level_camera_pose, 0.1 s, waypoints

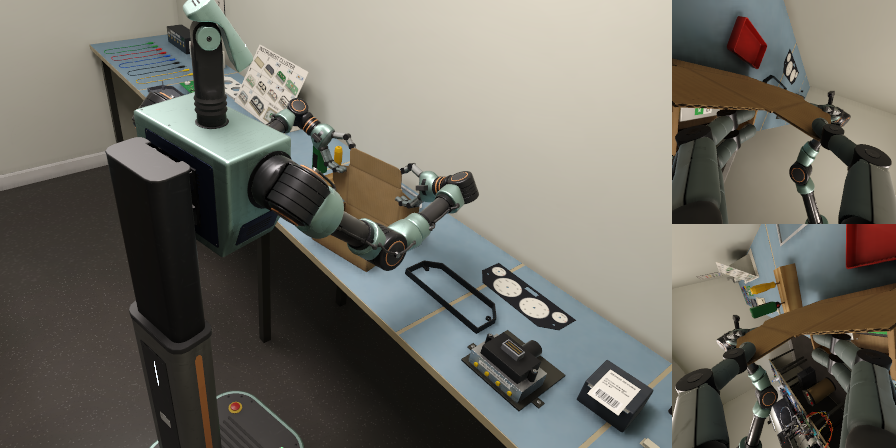R 251 850 1410, -59 43 69, 11 88 -46, 63, tips 0 -41 145, 12 40 147, -12 40 146. L 90 849 1555, 75 43 -51, 47 -88 -6, 63, tips 0 40 145, 12 -40 147, -12 -39 147. Base. Camera 1924, 4 58 81, 100 -6 0
R563713603441543569511588454063t500500500i500500500m500500500 L522712639575543449547412494063t500500500i500500500m500500500 B500500500

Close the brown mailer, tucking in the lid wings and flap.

R562712602443542571524591465056t500506500i500495500m500495499 L521712638576543452538410480062i500501500
